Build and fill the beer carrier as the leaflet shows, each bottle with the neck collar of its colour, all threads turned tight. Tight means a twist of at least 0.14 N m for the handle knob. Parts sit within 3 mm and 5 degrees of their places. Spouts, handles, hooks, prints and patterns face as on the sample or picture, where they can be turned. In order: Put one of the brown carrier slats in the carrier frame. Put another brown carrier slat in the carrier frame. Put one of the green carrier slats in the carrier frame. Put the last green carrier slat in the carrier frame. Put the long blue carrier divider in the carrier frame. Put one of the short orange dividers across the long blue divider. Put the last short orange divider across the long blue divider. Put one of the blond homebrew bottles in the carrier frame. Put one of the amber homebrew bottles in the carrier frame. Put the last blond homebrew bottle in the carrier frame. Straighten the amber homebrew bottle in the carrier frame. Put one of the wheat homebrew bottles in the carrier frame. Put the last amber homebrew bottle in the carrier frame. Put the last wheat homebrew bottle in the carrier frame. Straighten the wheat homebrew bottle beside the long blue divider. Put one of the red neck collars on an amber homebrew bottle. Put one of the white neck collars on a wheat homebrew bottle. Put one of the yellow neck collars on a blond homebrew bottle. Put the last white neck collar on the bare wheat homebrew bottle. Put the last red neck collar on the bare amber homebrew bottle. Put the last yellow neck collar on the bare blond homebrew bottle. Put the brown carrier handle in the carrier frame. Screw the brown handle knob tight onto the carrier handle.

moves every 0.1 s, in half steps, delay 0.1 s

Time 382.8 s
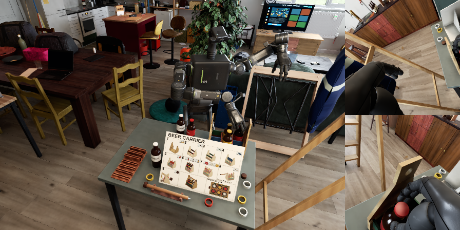C536 R610707502533594509526500404038t515520625i523573626m506573626r491540566l478539559e509660535 L666635546500600500494500600096t515512623i524395624m506394625r490460566l479461560e698616635

hold
R498498500t500506500i500494500m500494500
hold
Rt500506500i500493500m500494500
Rt500505500i500493500m500494500
Rt500501500i500493500m500494500
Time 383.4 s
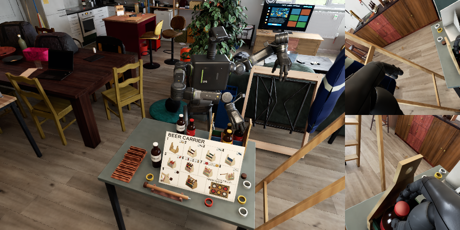C536 R610707502533594509526500403027t515526625i523567626m506568626r491540566l478539559e509660536 L666635546500600500494500600096t515512623i524395624m506394625r490460566l479461560e698616635

Ri500493499m500494499
Rt500502499i500498499m500498499
Rt501511497i500496498m500496498r500500499l500500499
Rt501518495i499494498m500494497r500500497l500500497
Rt502521494i498491497m500491496l501500497
Ri498491497r500500497
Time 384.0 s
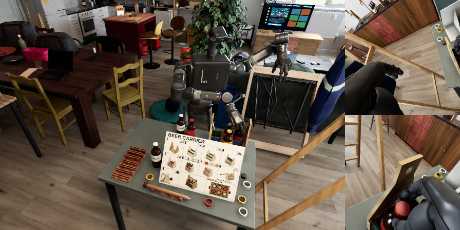C536 R610707502533594509526500403021t515527624i524562625m506563626r491540566l478539559e509660536 L666635546500600500494500600096t515512623i524395624m506394625r490460566l479461560e698616635

Rr499500497l501501498
R500494502l501500498
R500488502r500500497l500500498
R498486500r500501497l500500498
hold
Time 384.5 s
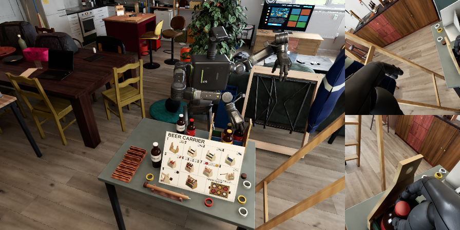C536 R610707502533594509526500403019t515528624i524562625m506563625r490540561l479540555e509660535 L666635546500600500494500600096t515512623i524395624m506394625r490460566l479461560e698616635

Rr500501497l500501498
R496494499
R496494497
Rr500501499l500501499
hold
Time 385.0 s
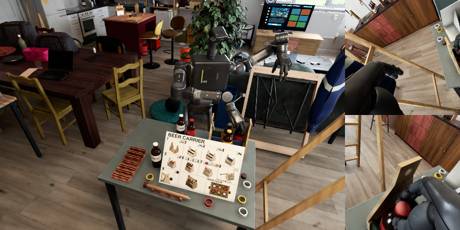C536 R610706501533594509526500403019t515528624i524562625m506563625r490541557l478541552e509660535 L666635546500600500494500600096t515512623i524395624m506394625r490460566l479461560e698616635

hold
R498500502t501510498i499495499m500495498e500494500
R498504502t499500500i500499500m500499500r500499500l500499500
Rt500499500i500501500m500501500
Rt500499500i500502500m500502500
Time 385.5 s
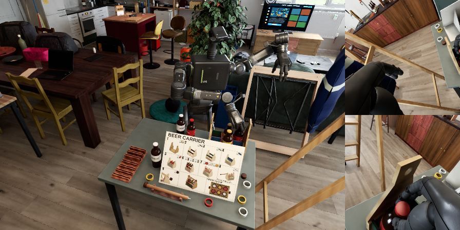C536 R610707501533594509526500404021t515527625i524562626m506564626r490542557l478541552e509659535 L666635546500600500494500600096t515512623i524395624m506394625r490460566l479461560e698616635

R496498501t500499500i500503500m500503500
Rt500498500i500503500m500503500
Rt500493500i500509500m500507500r500499502l501500502
Rt500495500i500509500r500499506l501499505
Ri500506500l500500504
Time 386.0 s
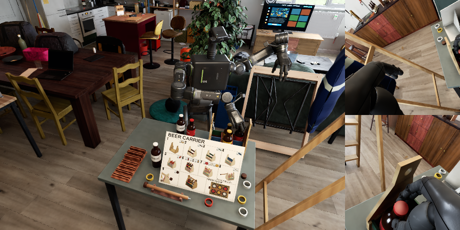C536 R610707501533594509526500403029t515524625i524567626m506568626r490541557l478541552e509659535 L666635546500600500494500600096t515512623i524395624m506394625r490460566l479461560e698616635

R498496502l500499502
R498474502r500500502l500500502
R493450503r500500502
R476438515498492502500
R453440530495486505500r500500502l500500502
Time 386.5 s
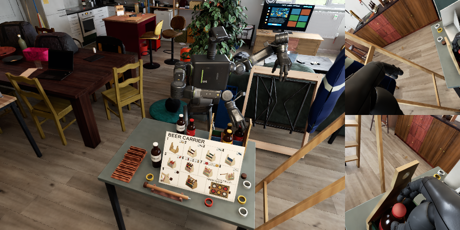C536 R610702501533594509526500403037t514521625i524573626m506572626r491540563l478540557e508657535 L666635546500600500494500600096t515512623i524395624m506394625r490460566l479461560e698616635

R431452544495482507500e429462514
R415466556495478509500r500500502
R410474560495478509500l501499501
R408476559495478509500
R405480557495478509500
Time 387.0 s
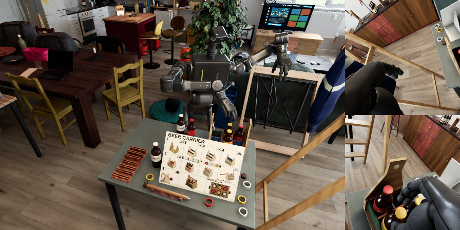C536 R592691513525596509541497409037t514521625i524573626m506573626r491540566l478540559e490649540 L666635546500600500494500600096t515512623i524395624m506394625r490460566l479461560e698616635

R403484555495478509500
R400490546495478509500e409490555
R397496540495478509500
R394504531495478509500
R391508525497478510500
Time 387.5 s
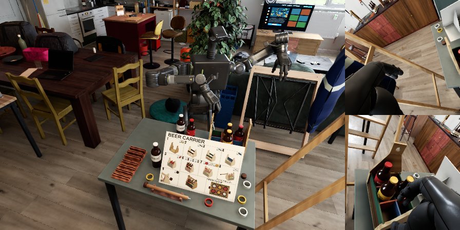C536 R567688526516598507559496419037t514521625i524573626m506573626r491540566l479539559e466647553 L666635546500600500494500600096t515512623i524395624m506394625r490460566l479461560e698616635

R390512518497480510500
R389516512495480509500
R392518508495478509500
R392518506495478509500
R396520505495480509500
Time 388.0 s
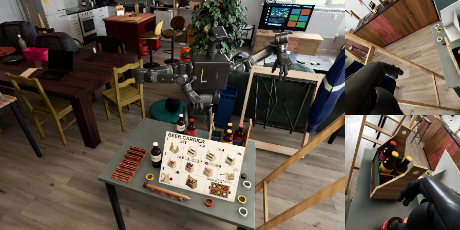C536 R538691531507600504573497432037t514521625i524573626m506573626r491540566l479539559e445652577 L666635546500600500494500600096t515512623i524395624m506394625r490460566l479461560e698616635

R408520505495482507500
R431520504497484508500
R457518502497488506500
R480514499
hold
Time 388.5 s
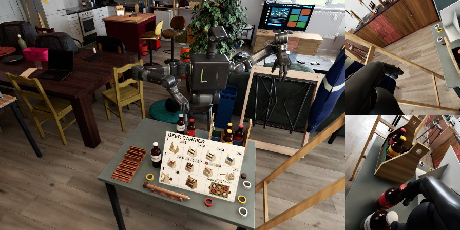C536 R517697532501600500582499443037t514521625i524573626m506573626r491540566l479539559e438656595 L666635547500600500494500600096t515512623i524395624m506394625r490460566l479461560e698616635

R500500498
hold
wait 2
R501500496
hold
R503502496
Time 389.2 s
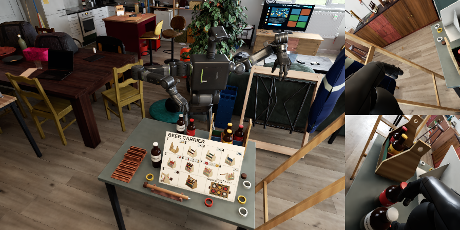C536 R516697532500600500583500444037t514521625i524573626m506573626r491540566l479539559e437656595 L666635546500600500494500600096t515512623i524395624m506394625r490460566l479461560e698616635

hold
hold
hold
R500514500
R500530500
R500540500
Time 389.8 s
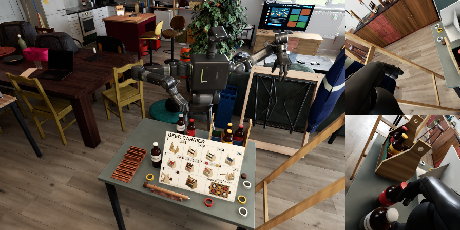C536 R516699532500600500583500444037t514521625i524573626m506573626r491540566l479539559e437656595 L666635546500600500494500600096t515512623i524395624m506394625r490460566l479461560e698616635

R498544500
R498538500
R500530500
R500514498
hold
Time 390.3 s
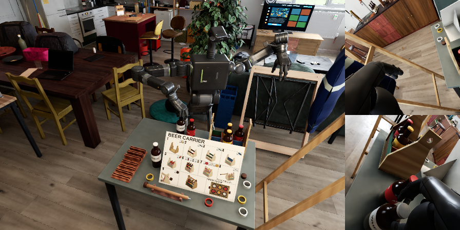C536 R516709532500600500583500444037t514521625i524573626m506573626r491540566l479539559e437658595 L666635546500600500494500600096t515512623i524395624m506394625r490460566l479461560e698616635

R500500498
hold
Rt501504500i500496500m500496500
Rt501506500i500493500m500494500
hold
Rt500505500i500493500m500494500
Rt500505500i500493500m500494500
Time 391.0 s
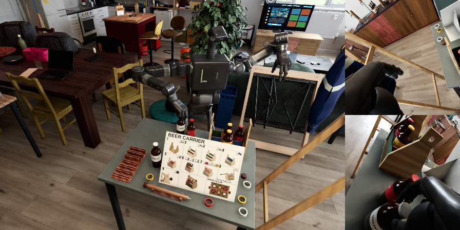C536 R516709532500600500583500444027t515525625i524568626m506567626r491540566l479539559e437658595 L666635546500600500494500600096t515512623i524395624m506394625r490460566l479461560e698616635

Rt499500500i500493500m500494500
Ri500493499m500499499
Rt500506498i499496498m500497498
Rt501516496i499495498m500495497r500500498l500501498
Rt502521494i498494497m500492497r500500497l500500497
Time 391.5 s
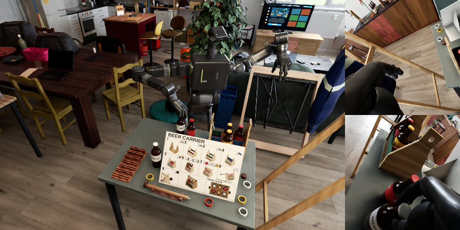C536 R517709532500600500583500444022t515525625i524561626m506563625r491540566l479539559e437658595 L666635546500600500494500600096t515512623i524395624m506394625r490460566l479461560e698616635

Rt502515496i499494498m500493498
Ri499493498r500500497l501500497
Ri499492498m499492497r500500497
R498490498t501514496l501501498
R499482496t501515496r499500497l500500498
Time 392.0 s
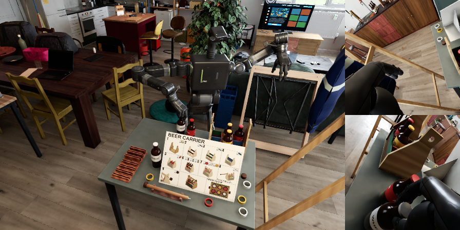C536 R517709532500600500583500444019t515528624i524562626m507563626r491540562l479539555e437658595 L666635546500600500494500600096t515512623i524395624m506394625r490460566l479461560e698616635

R498466488500504500500t502516495i498491497l500500498
R498452475500508500500t502518495m500491496r500500497l500500498
R497438451500514500500t502519494i498490496r500501498l500501498e509484469
R500436429500518500500r500501498e515480452
R508442414500522500500e526480435
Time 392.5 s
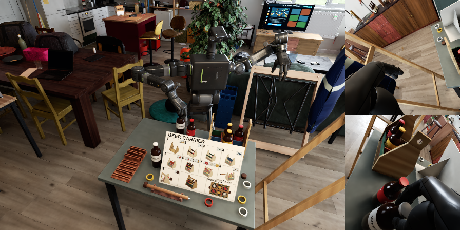C536 R515701527500600500580500439019t515529624i524562626m506563625r490540558l479540552e438656592 L666635546500600500494500600096t515512623i524395624m506394625r490460566l479461560e698616635

R520450408500522500500i498490497r500501499l500501499e531482428
R536448406500522500500e542478417
R553450413500522502500e551474412
R568452421498522502500r499501499e561472414
R575456430498522500500e566470421
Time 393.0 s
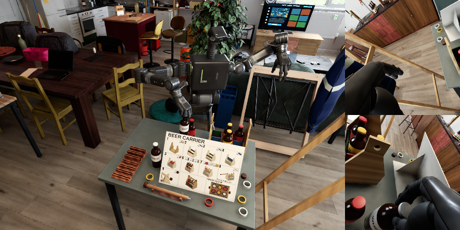C536 R522688504500600501566501425019t515529624i524562626m506563625r490541557l478541551e448651572 L665635546500600500494500600096t515512623i524395624m506394625r490460566l479461560e698616635

R580458437498522500500e572470426
R586458440498522500500r500502499e581470427
R589460442498524500500e589468432
R591464447498524500500e594464441
R594466451498522500500
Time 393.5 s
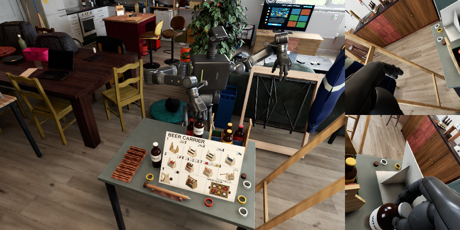C536 R544678486500600501549500413019t515529624i524562626m506563625r490543556l478541551e468643552 L666635546500600500494500600096t515512623i524395624m506394625r490460566l479461560e698616635

R597468456498522500500
R598472464498522500500
R603478473500522500500
R604482483500522500500e614478478
R606486493498522500500e617476487
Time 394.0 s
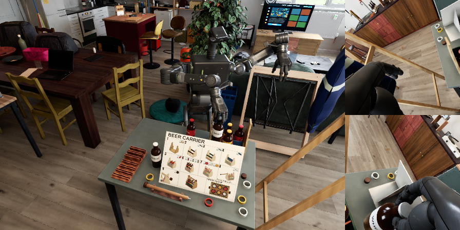C536 R570672475500600501531501405019t515529624i524562626m506563625r490543556l478541551e496636540 L666635546500600500494500600096t515512623i524395624m506394625r490460566l479461560e698616635

R606494507498522500500e614484494
R602506519498524500500e607494501
R588520531498524500500e592498505
R575530541498522500500
R551540540500518500500
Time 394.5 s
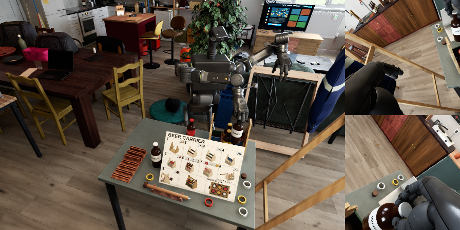C536 R598673477500600500510500401019t515529624i524562626m506563625r490543556l478541551e525633539 L666635546500600500494500600096t515512623i524395624m506394625r490460566l479461560e698616635

R533544535500512500500e533534497
R513536522500508500500
R504522513
hold
R499498504
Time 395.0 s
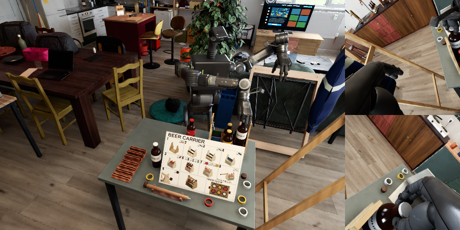C536 R606684484500600500500500400019t515529624i524562626m506563625r490543556l478541551e532639539 L666635546500600500494500600096t515512623i524395624m506394625r490460566l479461560e698616635

hold
hold
hold
hold
R495492503t503519494i498489496
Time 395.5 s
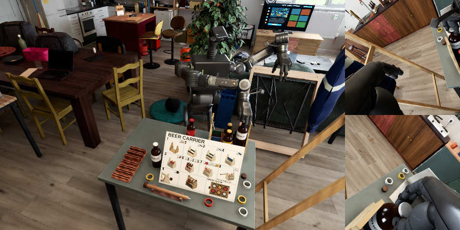C536 R607684484500600500500500400019t515529624i524562626m506563625r490543556l478541551e532639539 L666635546500600500494500600096t515512623i524395624m506394625r490460566l479461560e698616635

R493492505
hold
hold
hold
R497498504
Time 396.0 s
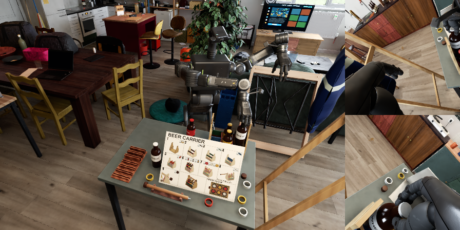C536 R606684484500600500500500400019t516529624i525561625m506563625r490543556l478541551e531639538 L666635546500600500494500600096t515512623i524395624m506394625r490460566l479461560e698616635

R497502504
R497508504
R497512504
R497518504
R498526502
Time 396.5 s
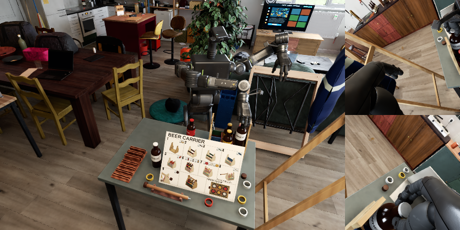C536 R606686484500600500500500400019t516529624i525561625m506563625r490543556l478541551e531640538 L666635546500600500494500600096t515512623i524395624m506394625r490460566l479461560e698616635

R498542502e501540494
R498556502e503548492
R497560504
R497554504498500500500
R498540502
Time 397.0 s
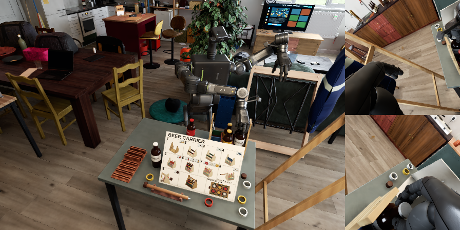C536 R606700484500600501500501400019t516529624i525561625m506563625r490543556l478541551e531649537 L666636546500600500494500600096t515512623i524395624m506394625r490460566l479461560e698616635

R498526502e504530499
R498510502e502516500
R497498504500500500500e504506501
Re504498501
hold
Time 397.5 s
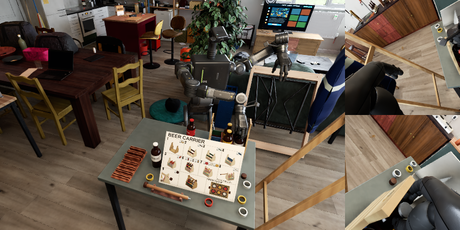C536 R606707484500600500500500400019t516528624i525561625m506563625r490543556l478541551e530655536 L666635546500600500494500600096t515512623i524395624m506394625r490460566l479461560e698616635

R498498502t502514496i498492497m500494498
R498500502t501505499i499497499m500498499
R498504502t500499500i500501500m500501500
R497502504t500499500i500501500m500501500
Rt500498500i500502500m500502500
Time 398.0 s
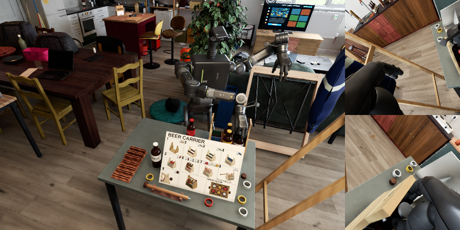C536 R606707484500600500500500400021t516527624i524562626m506563625r490543556l478541551e531655536 L666635546500600500494500600096t515512623i524395624m506394625r490460566l479461560e698616635

Rt500498500i500502500m500503500
Rt499494500i500507500m500506500r500499501l500499501
Rt499494500i500510500m500508500r500499502l501498503
Rt499496500i499508500m500506500r500498506l500498505
R498498502i499503500r500499504
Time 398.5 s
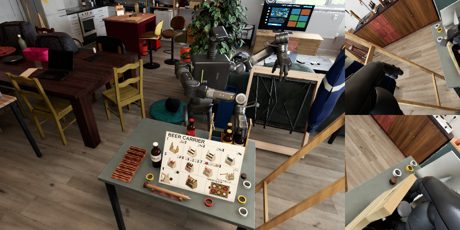C536 R606708485500600500500500400033t515522624i525570626m506570625r490542557l478540552e530655536 L666635546500600500494500600096t515512623i524395624m506394625r490460566l479461560e698616635

R498494502r500497504
R498474500r500499505l501500502
R498452502500498500500
R489438504500490500500l501500502
R476436511500480500500l500500502
